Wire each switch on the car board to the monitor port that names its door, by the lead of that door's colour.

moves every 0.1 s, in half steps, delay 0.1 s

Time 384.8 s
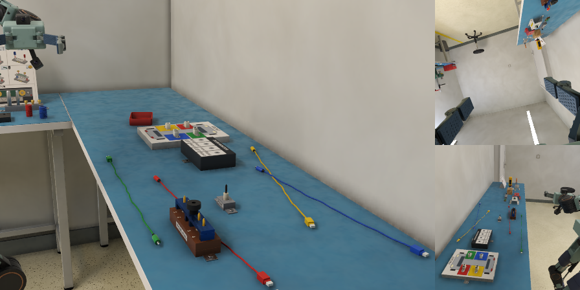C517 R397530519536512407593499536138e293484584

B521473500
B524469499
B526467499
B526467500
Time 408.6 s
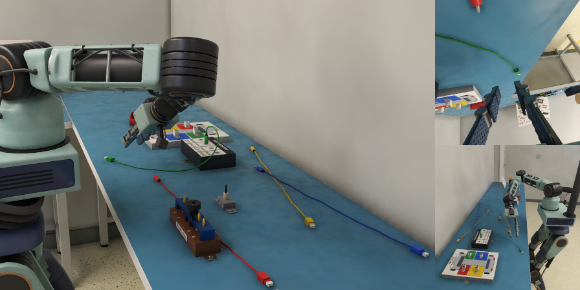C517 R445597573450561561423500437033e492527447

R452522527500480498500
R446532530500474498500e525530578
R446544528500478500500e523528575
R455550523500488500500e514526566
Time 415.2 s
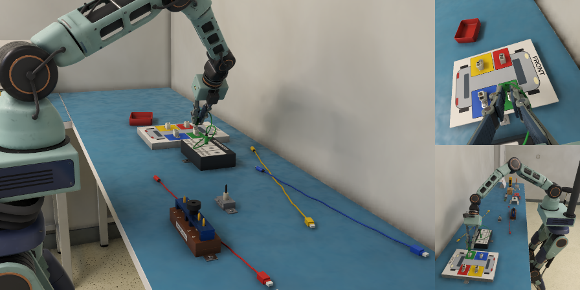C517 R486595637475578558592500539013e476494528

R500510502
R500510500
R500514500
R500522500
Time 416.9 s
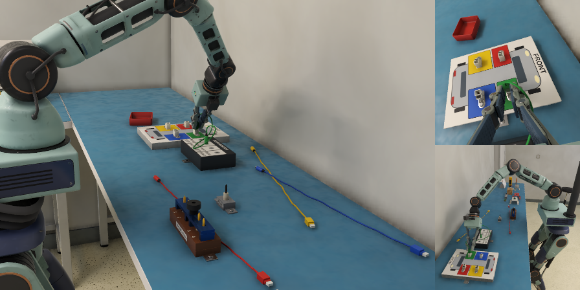C517 R486598637475577558592500540013e477497528

hold
R500496500502500500514
hold
hold
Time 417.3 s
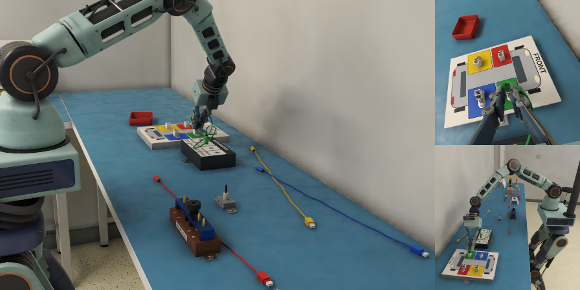C517 R486598638475577558592500540017e476496528

hold
hold
hold
R503494494
R506484487
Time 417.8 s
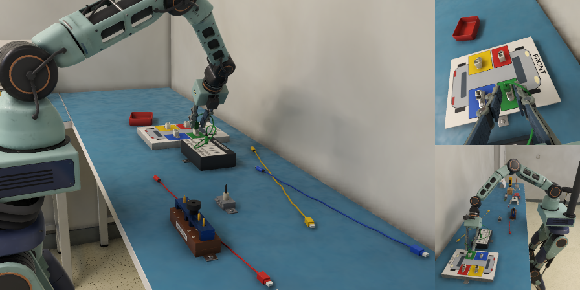C517 R486598637475577558592500540027e476496528

R509464475
R514446463
R519432460
R517428462
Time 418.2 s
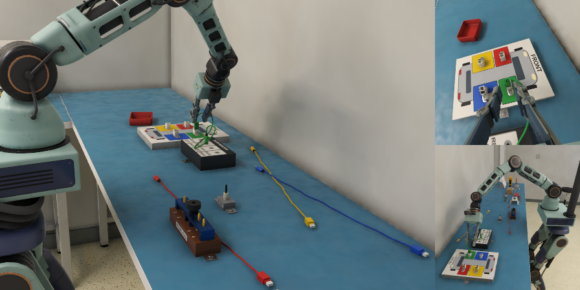C517 R488590632475577558592500540027e476490523

R511444475
R505472491
hold
hold
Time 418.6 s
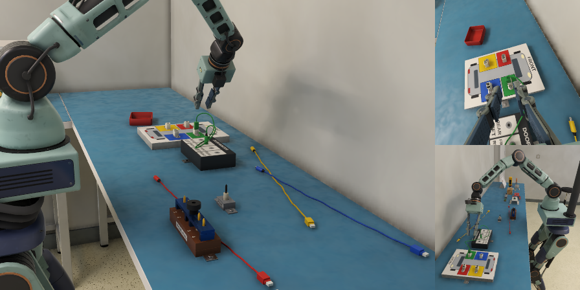C517 R490579626475577558592500540027e473482517

hold
R512496483497512510505
R524492467494526519500
R534490452490538531500
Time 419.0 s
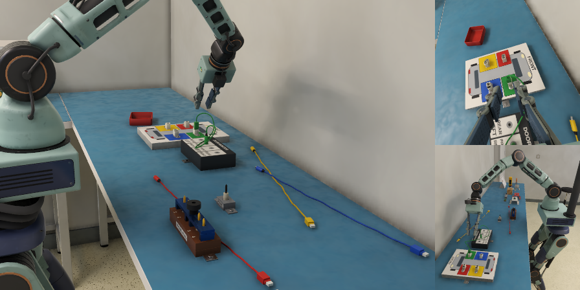C517 R491579625475577558593503537028e474482516

R539492442487546541500
R543496441484552546500
R541496441484552546500
R541498443484550546500
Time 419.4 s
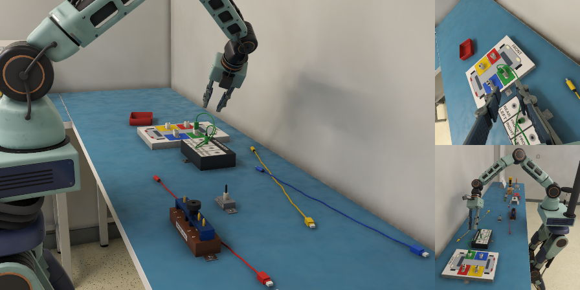C517 R500577613473575560594533502032e475480510

R543500441484552548500
R543502441482550548500
R541502441482548548500
R541502441482550548500
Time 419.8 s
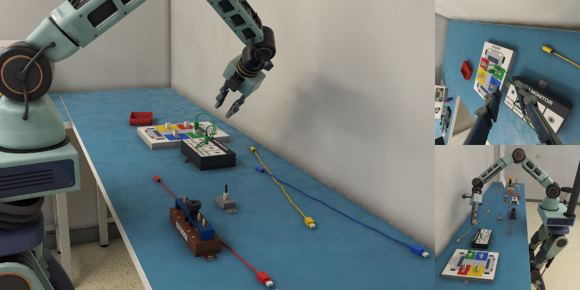C517 R511577599469572562565564459032e478481504

R541506443482548548500
R543508441480548550500
R543508443480546550500
R543510441480546550500
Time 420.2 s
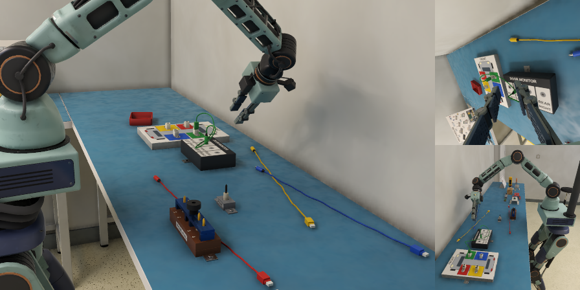C517 R520578585466569564518572433032e481484501

R541512441480546550500
R543514443480546550500
R543516443478544552500
R541520443478544552500
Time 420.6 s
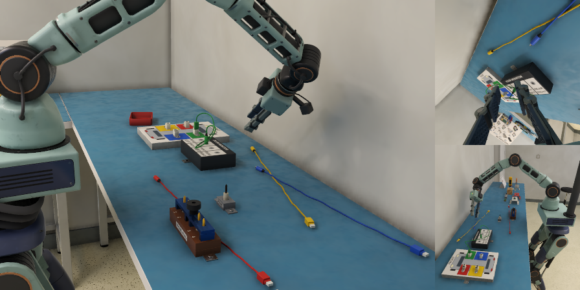C517 R529580574464565567473561425032e485489498

R543524443478544552500
R541528443478542552500
R541536444478540552500
R536540450481534544500
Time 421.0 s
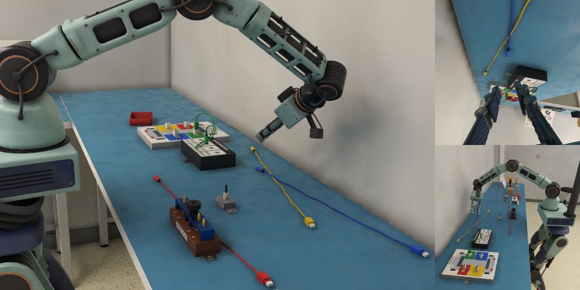C517 R539586560460561568427523436032e493504495

R532542455484526534500
R522540468492516519500
R515534480
R507518491
